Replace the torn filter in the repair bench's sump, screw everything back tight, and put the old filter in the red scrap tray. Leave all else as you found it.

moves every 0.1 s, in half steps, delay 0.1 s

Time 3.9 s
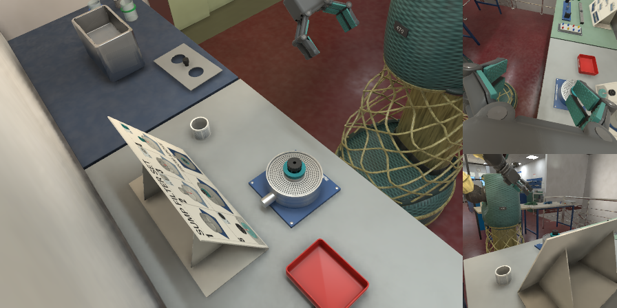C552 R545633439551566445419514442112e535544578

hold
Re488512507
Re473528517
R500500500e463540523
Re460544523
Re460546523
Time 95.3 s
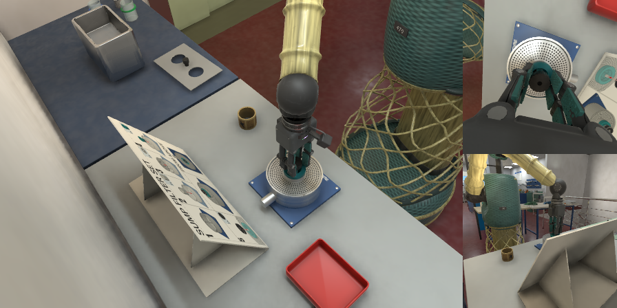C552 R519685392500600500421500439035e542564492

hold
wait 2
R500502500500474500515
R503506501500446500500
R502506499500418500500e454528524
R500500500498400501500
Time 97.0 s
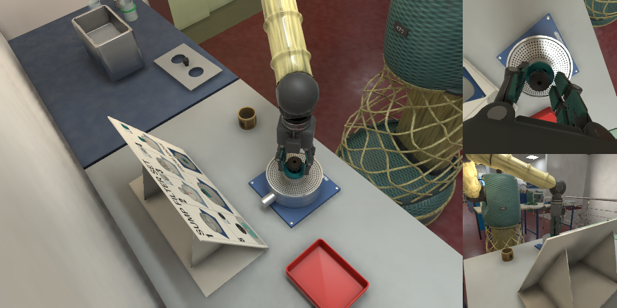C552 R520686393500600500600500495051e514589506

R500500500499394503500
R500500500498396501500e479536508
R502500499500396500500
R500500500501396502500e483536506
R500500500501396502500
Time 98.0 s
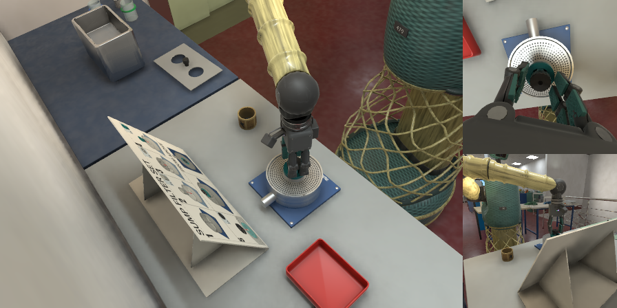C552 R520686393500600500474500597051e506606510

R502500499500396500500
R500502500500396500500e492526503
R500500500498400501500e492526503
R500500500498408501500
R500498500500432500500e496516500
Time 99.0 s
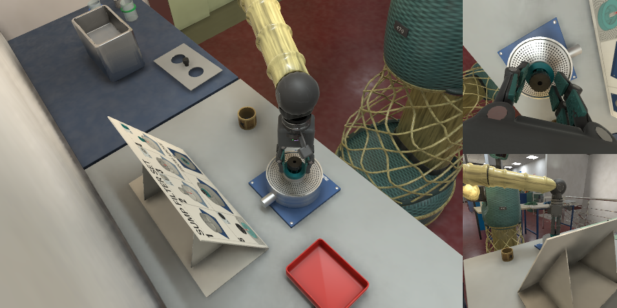C552 R520686393500600500401500511051e503615511

R500498500500526500460
R502498499500554500460e503490498
R502500499500578500460
R500502500500594500463e506480499
R502502499499602498500
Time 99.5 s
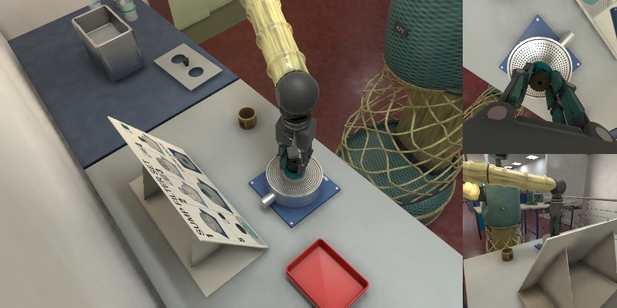C552 R520685392500600500416500554035e504612511

R502502499499604498500e506478499
R502502499501604497500
R502502499501602497500e508478497
R502502499499604498500
R502502499499604498500e510476496
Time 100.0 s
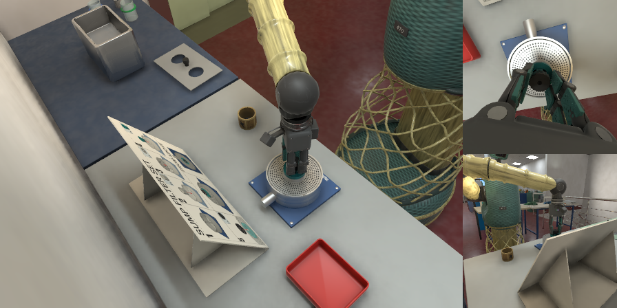C552 R519685393500600500498500600035e506605510

R502502499499604498500
R502502499499602498500e513472494
R502502499499604498500e515472493
R503502498499604498500e516470492
R503502498500604500500e518468491
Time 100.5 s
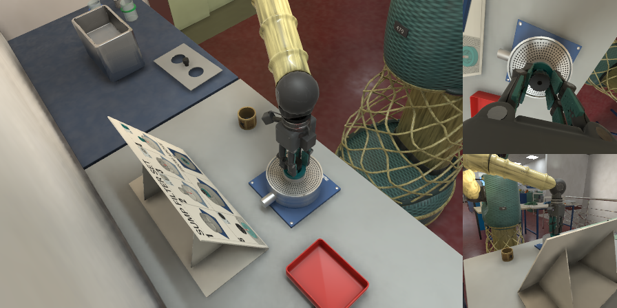C552 R519685393500600500582500557035e510597508

R503502498499606498500
R501504497501608497500e523464488
R501504497501610497500e525464484
R502504496501610497500e527464486
R502504499501610497500
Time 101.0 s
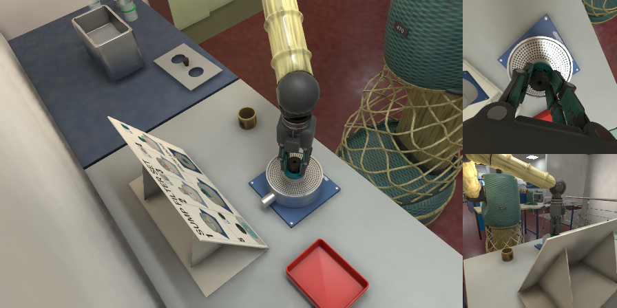C552 R519685393499600500591501459035e516586505

R502504499499608498500e532464483
R502504499499608498500
R502504499499608498500e537464479
R502504499499610498500
R502506499499608498500e543464478
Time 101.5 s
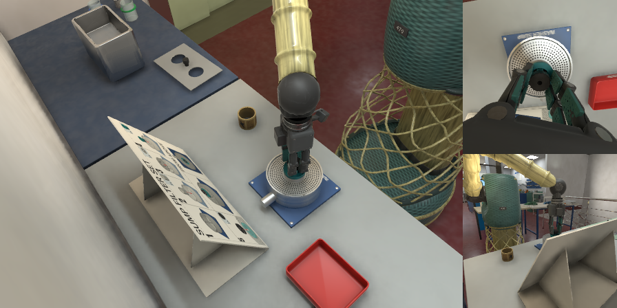C552 R519685393499600500512501401035e526575500

R502506499499610498500
R502506499499604498500e546468476
R502506499499592498500
R502506499499570498500
R502506499500536500500
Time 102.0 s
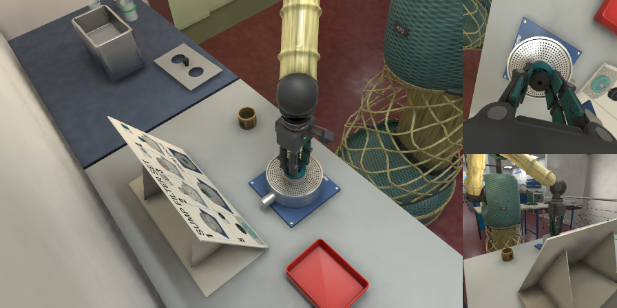C552 R519685393500600500427500432035e539566494

hold
hold
R500500500500500500500
hold
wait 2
R502502499500472500515
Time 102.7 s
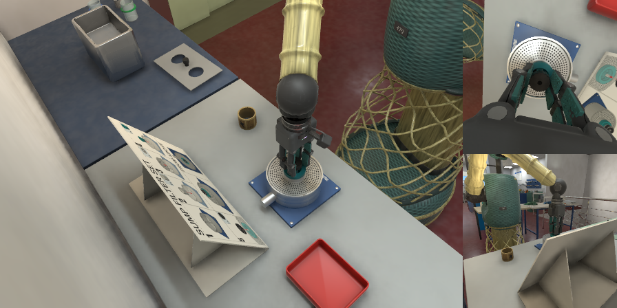C552 R519685393500600500421500439035e542564492

R502504499498444501500
R502506499498418501500e455528523
R502504499500400500500
R502504499498390501500e444542530
R502504499498390501500
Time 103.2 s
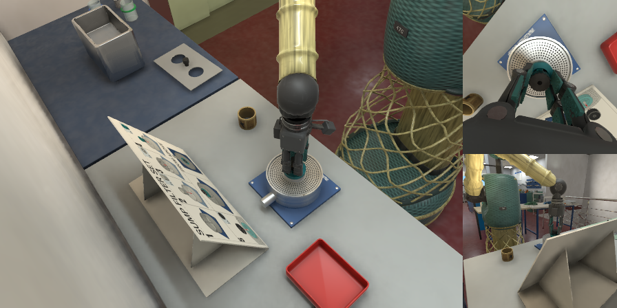C552 R519685393500600501476501403041e534569496

R500500500500390500500e449544527
R500498500500390500500
R500500500500392500500e457544522
R500500500500392500500
R500500500500392500500e466544517
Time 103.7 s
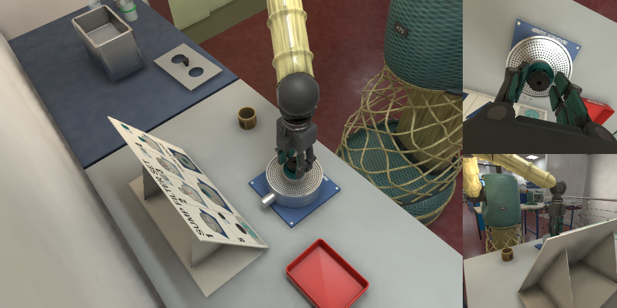C552 R520686392500600500572500430050e521581503

R500500500498390501500
R500500500498392501500e472542515
R500500500501392502500
R500502500501394502500e478540509
R502500499498394501500
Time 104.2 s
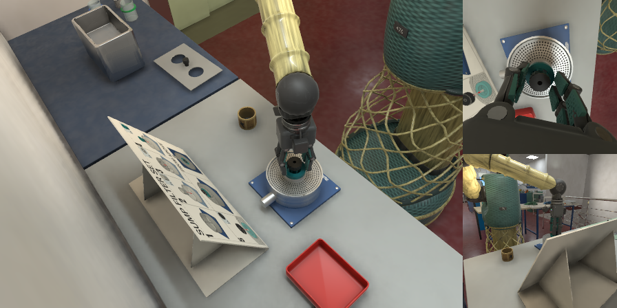C552 R519686393500600500597500526050e513592507

R500500500500396500500e480536510
R500498500500396500500
R502502499501398502500e484536505
R502500499499398503500
R500500500498396501500e487530506
